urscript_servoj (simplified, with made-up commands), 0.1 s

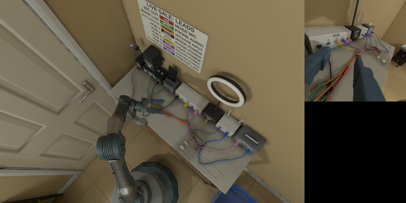R joints -32 30 103 116 -85 135, 557 69 954, 27 -88 -38, -95 -30 1, 61. Torso joints 20. Base. Camera 273 -177 2046, 27 28 -92, 45 -88 -14
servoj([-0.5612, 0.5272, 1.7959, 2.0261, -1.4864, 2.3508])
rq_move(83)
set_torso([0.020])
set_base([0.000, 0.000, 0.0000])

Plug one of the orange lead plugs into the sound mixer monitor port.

servoj([-0.5390, 0.5280, 1.7561, 2.1191, -1.3577, 2.5549])
rq_move(169)
